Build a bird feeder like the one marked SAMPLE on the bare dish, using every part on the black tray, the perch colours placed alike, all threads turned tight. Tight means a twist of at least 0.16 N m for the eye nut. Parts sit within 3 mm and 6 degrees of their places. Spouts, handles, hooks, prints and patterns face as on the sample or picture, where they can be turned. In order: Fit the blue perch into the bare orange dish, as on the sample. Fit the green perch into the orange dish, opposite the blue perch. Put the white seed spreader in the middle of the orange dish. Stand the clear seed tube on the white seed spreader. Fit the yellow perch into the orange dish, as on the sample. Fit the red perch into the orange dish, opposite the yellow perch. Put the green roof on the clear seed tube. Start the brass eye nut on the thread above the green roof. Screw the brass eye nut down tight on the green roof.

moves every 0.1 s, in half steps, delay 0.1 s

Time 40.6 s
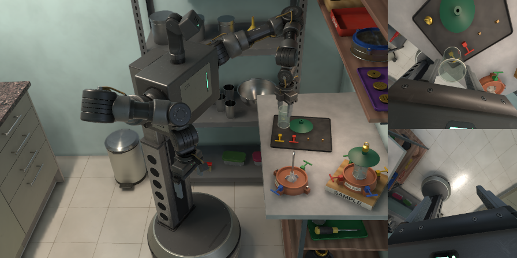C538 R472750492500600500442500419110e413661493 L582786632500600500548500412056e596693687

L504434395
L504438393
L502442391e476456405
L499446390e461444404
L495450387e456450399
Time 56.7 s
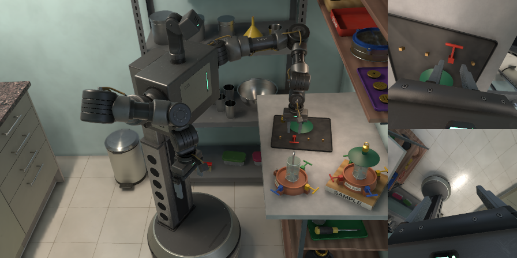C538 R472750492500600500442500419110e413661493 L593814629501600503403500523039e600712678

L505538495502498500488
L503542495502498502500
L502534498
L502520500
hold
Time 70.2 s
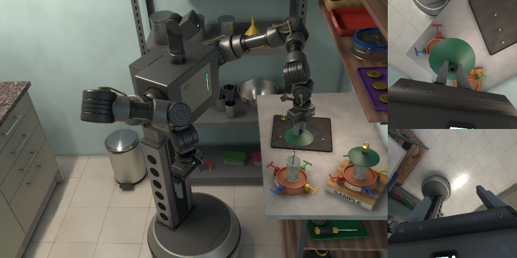C538 R472750492500600500442500419110e412661493 L584770573499600500586501551020e585683634

L473500440500500498500
L474502442
L476504452
L486510472
L496520489
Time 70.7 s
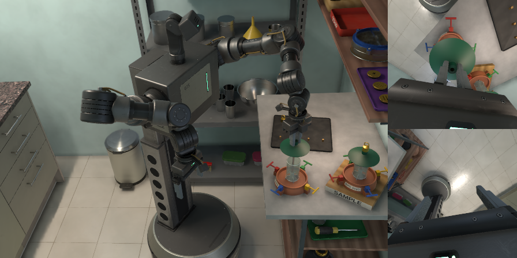C538 R472750491500600500442500419110e413661493 L577770558500600500586500551020e578685619

L500528498e501512494
L500534500
L500546500
L500556500
L500550502
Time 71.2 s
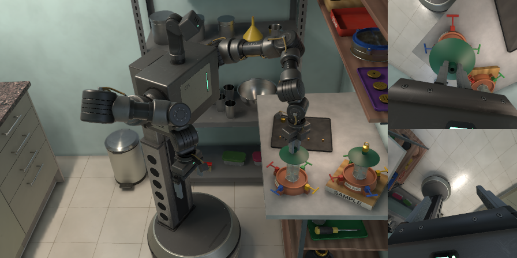C538 R472750492500600500442500419110e412661493 L577780558500600500586500551020e578690617

L500538502
L500520502
L500506500
hold
hold
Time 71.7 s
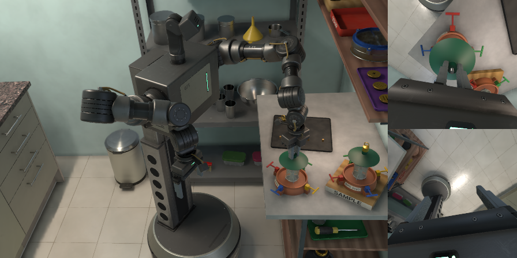C538 R472750492500600500442500419110e412661493 L577787558500600499586500551020e579696616

L500502500500500500516
hold
hold
hold
L500496500
L500480500
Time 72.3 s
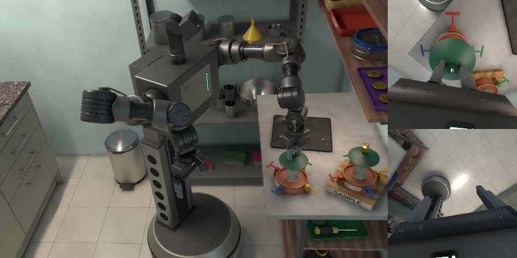C538 R472750492500600500442500419110e412661493 L577787558501600500586500551036e579696616

L500460502
L500450508500504500500
L500452518500510500500e501460522
L504462550500530500500e514454548
L509478582500550500503
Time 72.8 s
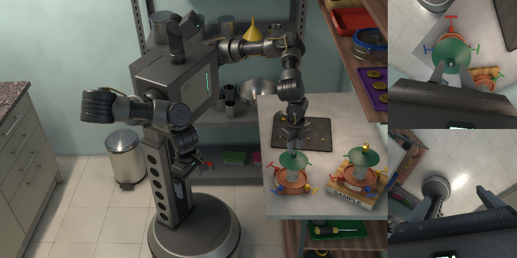C538 R472750492500600500442500419110e412661493 L577778559501600499588500548036e579689619

L512498608500564502500
L513516620500574502500
L513530618500574502500
L512540614502572500500e531504588
L511548610502574500500
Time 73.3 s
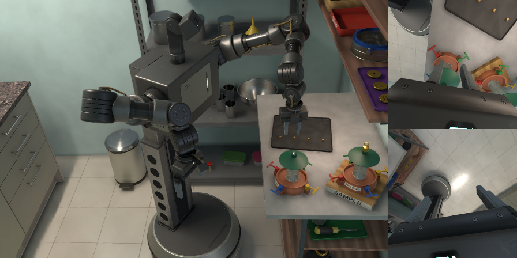C538 R472750492500600500442500419110e412661493 L580778587500600499600500491039e589684643

L511550610502574500504
L511552610500572500500
L511552612500572500504e525550601
L512550614500570500500e521564610
L512546614502570500500e512564614
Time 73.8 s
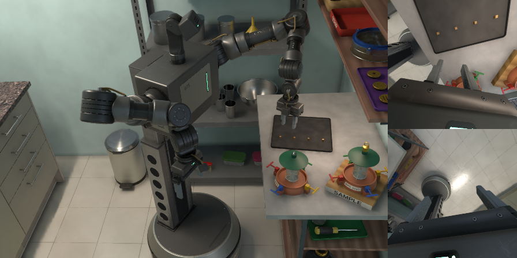C538 R472750492500600500442500419110e412661493 L583792617500600499572499431044e596691668

L509542612502568500500
L508540615502568500500
L508538615500568500500e475554626
L507538613500564500500e465556626
L507534601500556500500
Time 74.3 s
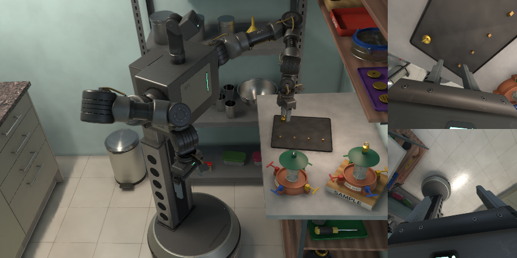C538 R472750492500600500442500419110e412661493 L585804647500600500517500401044e595707701

L507530580500546500500
L504524558502534498500
L502516536502524498500
L502508518
hold
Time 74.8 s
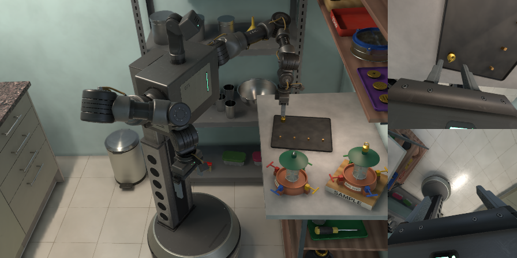C538 R472750492500600500442500419110e412661493 L587811667500600500478500402044e586715721

hold
hold
L504516497500500500495
L505532497500498500491e507520492
L504540499e505526495
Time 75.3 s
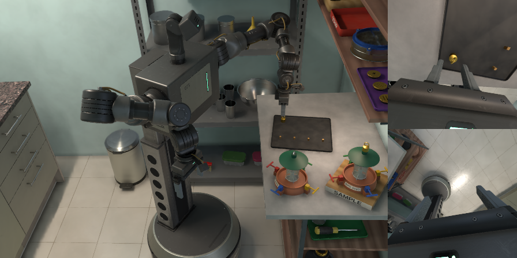C538 R472750492500600500442500419110e413661493 L587813668500600500477500403044e586716722

L504538499500498500500e504526497
L502532500e503520495
L500526500
L498514500
hold
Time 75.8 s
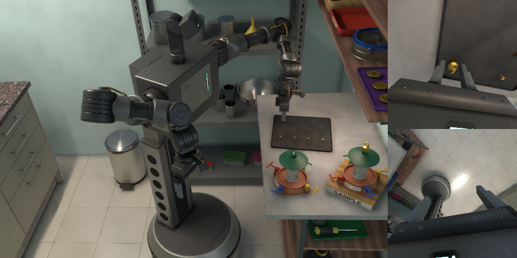C538 R472750492500600500442500419110e413661493 L588822668500600500479500402035e587722720

hold
L500500500500500500465
hold
hold
hold
hold
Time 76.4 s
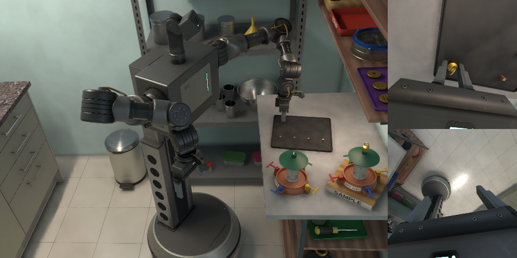C538 R472750492500600500442500419110e413661493 L588823668500600500479500402023e587722720

hold
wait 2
L501478496500498500500
L499456488500492500500
L496442460500472500500
L492436432500450500500
